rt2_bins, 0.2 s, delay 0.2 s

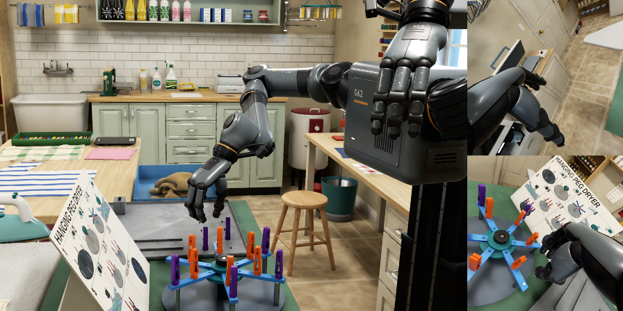R 479 -129 163, 1 2 -100, 94 34 1, 27, tips 17 25 123, 25 68 124, 6 69 125, -13 40 66. L 362 397 481, -1 0 -100, -73 -69 0, 96, tips 17 13 122, 29 -106 123, 6 -107 125, -18 -107 121. Base. Camera 808 1005 605, -32 -92 -24, -95 32 2

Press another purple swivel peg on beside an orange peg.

0 118 91 113 128 128 91 183 128 128 128 128 128 128 128 128 128 128 128 128 128 128 128 128 128 128 0 128 128 128 128 128 128 128 128 128 128 128 128 128 128 128
